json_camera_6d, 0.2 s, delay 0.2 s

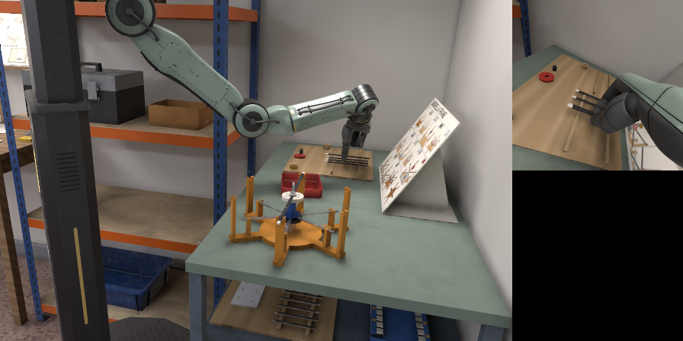R 306 -57 1458, -17 88 44, 38 -35 85, 0, tips 19 46 148, 22 67 150, 8 54 76, -14 51 67. Base. Camera 470, 3 -95 -32
{"arm": {"position": [0.306, -0.057, 1.458], "rotation": [-0.910, -0.312, 0.274, 0.379, -0.355, 0.855], "gripper": 0.000, "thumb": [0.019, 0.046, 0.148], "index": [0.022, 0.067, 0.150], "middle": [0.008, 0.054, 0.076], "ring": [-0.014, 0.051, 0.067]}, "base": [0.000, 0.000, 0.000]}

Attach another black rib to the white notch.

{"arm": {"position": [0.306, -0.060, 1.457], "rotation": [-0.909, -0.314, 0.273, 0.379, -0.354, 0.855], "gripper": 0.000, "thumb": [0.021, 0.058, 0.144], "index": [0.024, 0.056, 0.146], "middle": [0.008, 0.054, 0.076], "ring": [-0.014, 0.051, 0.067]}, "base": [0.000, 0.000, 0.000]}
